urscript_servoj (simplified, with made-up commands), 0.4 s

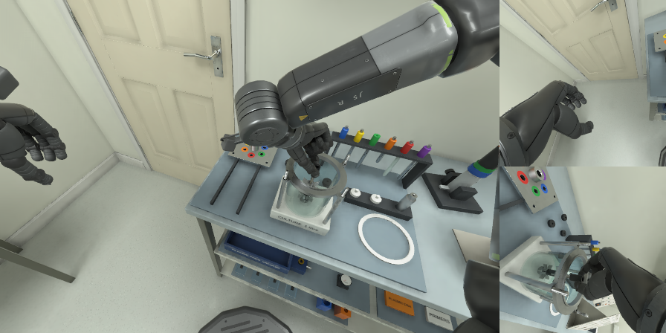R joints 138 24 -127 120 -85 105 -83, 387 -235 976, -38 -51 -77, 84 -54 -5, 3, tips 16 34 124, 16 59 125, 6 45 63, -10 43 56, -22 42 51. L joints 108 64 -67 128 80 -99 66, 414 248 1057, 0 0 -100, -100 -9 0, 39, tips 15 -20 125, 21 -74 126, 4 -74 125, -12 -75 122, -27 -77 109. Torso joints 217. Base. Head -13 41. Camera 132 -17 1302, 65 -16 -74, -22 -98 3
right: servoj([2.4065, 0.4273, -2.2087, 2.0872, -1.4887, 1.8253, -1.4447])
right: rq_move(247)
right: set_thumb([0.016, 0.034, 0.124])
right: set_index([0.016, 0.059, 0.125])
right: set_middle([0.006, 0.045, 0.063])
right: set_ring([-0.010, 0.043, 0.056])
right: set_little([-0.022, 0.042, 0.051])
left: servoj([1.8858, 1.1128, -1.1684, 2.2400, 1.3953, -1.7346, 1.1455])
left: rq_move(151)
left: set_thumb([0.015, -0.020, 0.125])
left: set_index([0.021, -0.074, 0.126])
left: set_middle([0.004, -0.074, 0.125])
left: set_ring([-0.012, -0.075, 0.122])
left: set_little([-0.027, -0.077, 0.109])
set_torso([0.217])
set_base([0.000, 0.000, 0.0000])
set_head([-0.2196, 0.7210])

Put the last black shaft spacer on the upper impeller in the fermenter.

right: servoj([2.4044, 0.4492, -2.2083, 2.1102, -1.5085, 1.8030, -1.4162])
right: rq_move(255)
right: set_thumb([0.018, 0.044, 0.121])
right: set_index([0.017, 0.048, 0.121])
right: set_ring([-0.011, 0.042, 0.056])
left: rq_move(149)
left: set_thumb([0.015, -0.019, 0.125])
set_base([0.000, 0.000, 0.0004])
set_head([-0.2174, 0.7206])
